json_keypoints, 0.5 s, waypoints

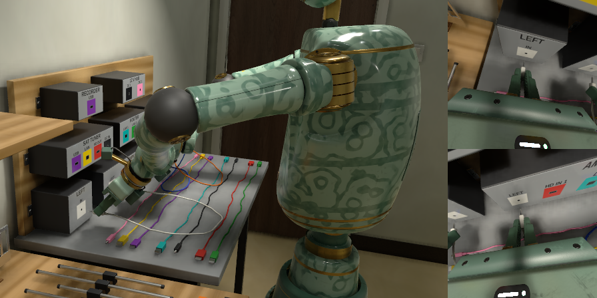R 553 44 62, 67 0 -74, -1 -100 0, 9. L 560 210 61, 66 0 -75, -1 -100 0, 9. Base. Camera 82 1110 531, 19 -94 -29, -97 -22 7
{"right": {"points": [472.2, 44.6, 150.4, 553.0, 58.7, 61.7, 552.8, 29.9, 61.6]}, "left": {"points": [480.7, 210.3, 151.0, 559.7, 195.4, 60.8, 560.0, 224.1, 60.8]}, "base": [0.0, 0.0, 0.000]}

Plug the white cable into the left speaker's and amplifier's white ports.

{"right": {"points": [488.0, 44.6, 149.9, 568.7, 54.1, 61.0, 568.6, 34.1, 61.0]}, "left": {"points": [494.7, 209.2, 151.3, 573.7, 198.6, 61.1, 573.9, 218.6, 61.1]}}
